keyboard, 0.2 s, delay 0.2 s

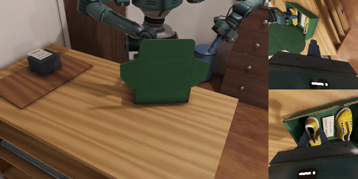R 57 592 876, -1 100 -4, 100 1 5, 36. L 351 472 940, -56 76 -32, 78 62 11, 0. Base. Camera 653, 1 59 80, 100 -1 0

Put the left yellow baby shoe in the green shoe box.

R> f8 s1 z12
